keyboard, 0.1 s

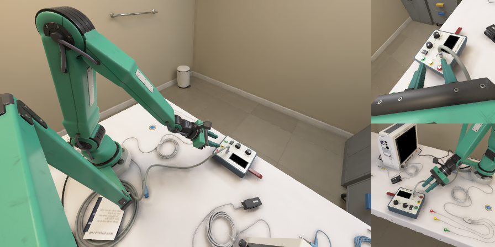R 137 464 341, 81 59 8, 1 11 -99, 36. Camera 588, 0 72 70, 100 0 0

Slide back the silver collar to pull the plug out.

> d8 f6 s4 e1 l1 x6
